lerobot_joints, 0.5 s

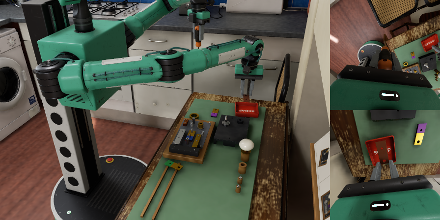R joints 93 -22 -95 30 97 -90 -47, 681 198 846, -1 1 -100, -99 -16 1, 24. L joints 129 73 -101 121 113 -106 104, 422 368 1022, 1 -1 -100, 81 -59 1, 31. Torso joints 479. Base. Camera 786 -1013 1469, -32 80 -51, 94 35 -5
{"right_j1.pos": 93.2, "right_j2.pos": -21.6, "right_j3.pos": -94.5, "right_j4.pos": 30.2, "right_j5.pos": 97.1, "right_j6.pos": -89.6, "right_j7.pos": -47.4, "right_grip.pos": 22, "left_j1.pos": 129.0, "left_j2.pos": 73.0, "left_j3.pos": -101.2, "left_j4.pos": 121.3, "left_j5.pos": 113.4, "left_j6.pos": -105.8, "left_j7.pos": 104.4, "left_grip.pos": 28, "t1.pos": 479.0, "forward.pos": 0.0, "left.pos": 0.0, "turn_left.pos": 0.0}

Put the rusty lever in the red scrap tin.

{"right_j1.pos": 91.0, "right_j2.pos": -23.0, "right_j3.pos": -90.5, "right_j4.pos": 27.5, "right_j5.pos": 91.7, "right_j6.pos": -89.8, "right_j7.pos": -48.7, "right_grip.pos": 0, "left_j1.pos": 129.0, "left_j2.pos": 73.1, "left_j3.pos": -101.2, "left_j4.pos": 121.3, "left_j5.pos": 113.4, "left_j6.pos": -105.7, "left_j7.pos": 104.3, "left_grip.pos": 0, "t1.pos": 479.2, "forward.pos": -0.1, "left.pos": 0.0, "turn_left.pos": 0.0}
